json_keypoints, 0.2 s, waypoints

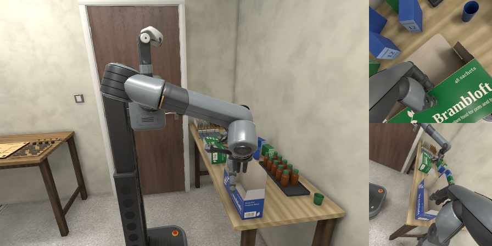R 347 -477 1142, -1 0 -100, 42 91 0, 96, tips 16 -12 122, 29 106 124, 6 107 125, -18 107 121. L 519 212 951, -71 1 -70, -70 1 71, 1, tips 16 -36 124, 24 -54 125, 6 -54 124, -13 -55 122. Base. Camera 122 -1011 1535, 11 94 -32, 99 -12 -3
{"right": {"points": [348.0, -477.9, 1261.8, 322.5, -530.2, 1141.9, 370.8, -424.8, 1141.7], "thumb": [16.4, -12.3, 121.7], "index": [29.1, 105.9, 123.5], "middle": [5.6, 107.2, 124.7], "ring": [-18.0, 107.1, 121.1]}, "left": {"points": [604.3, 210.8, 1035.8, 511.3, 212.2, 959.1, 526.4, 212.1, 943.9], "thumb": [16.1, -35.8, 123.9], "index": [24.1, -53.9, 125.1], "middle": [5.6, -53.7, 123.9], "ring": [-13.3, -55.0, 121.8]}, "base": [0.0, 0.0, 0.000]}

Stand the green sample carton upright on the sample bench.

{"right": {"points": [347.7, -477.1, 1262.0, 322.2, -529.4, 1142.1, 370.5, -423.9, 1141.9], "thumb": [16.5, -12.4, 121.7], "middle": [5.6, 107.5, 124.7], "ring": [-17.8, 106.6, 120.6]}, "left": {"points": [589.4, 211.8, 1054.7, 506.1, 212.8, 967.8, 521.7, 212.7, 955.2], "thumb": [18.3, -53.4, 117.8], "index": [23.2, -42.9, 120.8], "middle": [5.6, -51.2, 122.6], "ring": [-13.3, -51.1, 119.8]}, "base": [0.8, 0.0, 0.000]}
